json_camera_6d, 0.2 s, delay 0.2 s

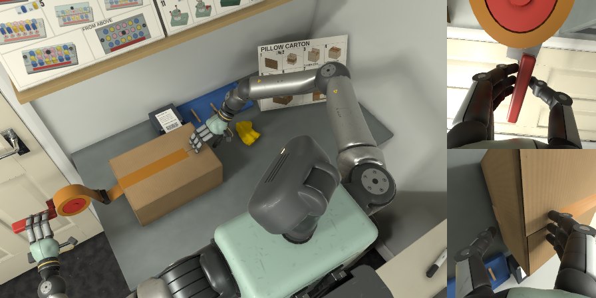R -70 -15 1361, -49 69 53, -71 4 -71, 88, tips 0 -54 145, 23 52 146, 0 52 147, -23 53 146. L -595 229 1140, -39 -79 48, -1 52 85, 17, tips 0 19 144, 23 -13 146, 0 -16 146, -23 -19 146. Camera 1258, 1 -56 -83
{"right": {"position": [-0.070, -0.015, 1.361], "rotation": [0.512, 0.720, -0.468, -0.705, 0.041, -0.708], "gripper": 0.088, "thumb": [0.000, -0.054, 0.145], "index": [0.023, 0.052, 0.146], "middle": [0.000, 0.052, 0.147], "ring": [-0.023, 0.053, 0.146]}, "left": {"position": [-0.595, 0.229, 1.140], "rotation": [0.922, -0.324, 0.213, -0.013, 0.524, 0.852], "gripper": 0.017, "thumb": [0.000, 0.019, 0.144], "index": [0.023, -0.013, 0.146], "middle": [0.000, -0.016, 0.146], "ring": [-0.023, -0.019, 0.146]}}

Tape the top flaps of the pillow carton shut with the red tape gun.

{"right": {"position": [-0.068, -0.023, 1.344], "rotation": [0.508, 0.724, -0.467, -0.701, 0.033, -0.713], "gripper": 0.088, "thumb": [0.000, -0.054, 0.145], "index": [0.023, 0.051, 0.147], "middle": [0.000, 0.051, 0.147], "ring": [-0.023, 0.052, 0.147]}, "left": {"position": [-0.573, 0.173, 1.083], "rotation": [0.927, -0.301, 0.225, -0.034, 0.530, 0.847], "gripper": 0.002, "thumb": [0.000, -0.003, 0.135], "index": [0.023, -0.008, 0.144], "middle": [0.000, -0.005, 0.141], "ring": [-0.023, 0.000, 0.138]}}
